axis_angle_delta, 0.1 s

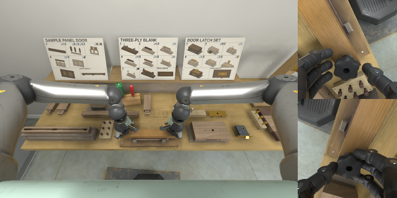R 409 -146 952, 0 -1 -100, 90 44 -1, 36, tips 0 -24 144, 23 19 145, 0 29 147, -23 16 144. L 409 139 954, 0 0 -100, -84 55 0, 50, tips 0 35 144, 23 -33 147, 0 -33 146, -23 -33 146. Base. Head 0 52. Camera 130 0 1626, 61 0 -79, 0 -100 0

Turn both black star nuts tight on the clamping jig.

right position: 0.1 0.1 0.0; rotation: 0.03 0.07 1.00 0.4; gripper: 2.1; thumb: 0.0 2.1 -0.8; index: 0.0 -0.5 -0.1; middle: 0.0 -1.9 -0.5; ring: 0.0 -0.3 -0.1
left position: -0.1 -0.1 0.1; rotation: -0.38 0.12 -0.92 0.1; gripper: 5.0; thumb: 0.0 0.0 0.0; index: 0.0 0.0 0.0; middle: 0.0 0.0 0.0; ring: 0.0 0.0 0.0
base: 0.0 0.0 0.0
head: 0.1 0.0
